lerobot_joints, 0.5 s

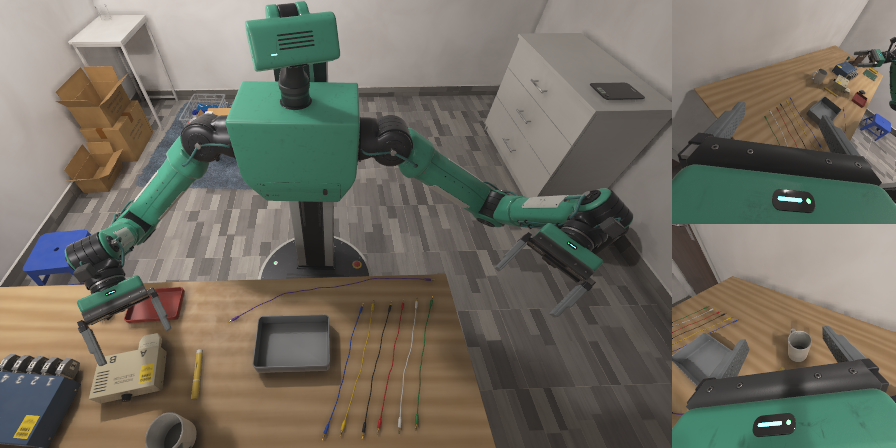R joints 18 45 2 125 -114 65 -14, 587 -289 271, 73 54 -41, 64 -76 15, 110. L joints 10 57 35 107 -72 87 -26, 499 482 368, 58 -70 -41, -73 -67 11, 110. Torso joints 591. Camera 808 118 923, -64 -1 -77, -2 100 0
{"right_j1.pos": 17.5, "right_j2.pos": 44.7, "right_j3.pos": 1.6, "right_j4.pos": 124.7, "right_j5.pos": -113.6, "right_j6.pos": 65.0, "right_j7.pos": -14.3, "right_grip.pos": 100, "left_j1.pos": 10.2, "left_j2.pos": 56.5, "left_j3.pos": 34.7, "left_j4.pos": 107.0, "left_j5.pos": -71.9, "left_j6.pos": 87.5, "left_j7.pos": -26.4, "left_grip.pos": 100, "t1.pos": 590.7}

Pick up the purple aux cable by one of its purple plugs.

{"right_j1.pos": 16.3, "right_j2.pos": 44.3, "right_j3.pos": 1.6, "right_j4.pos": 124.5, "right_j5.pos": -114.1, "right_j6.pos": 64.2, "right_j7.pos": -15.2, "right_grip.pos": 100, "left_j1.pos": 9.1, "left_j2.pos": 55.5, "left_j3.pos": 35.1, "left_j4.pos": 107.3, "left_j5.pos": -72.5, "left_j6.pos": 87.5, "left_j7.pos": -27.2, "left_grip.pos": 100, "t1.pos": 636.7}
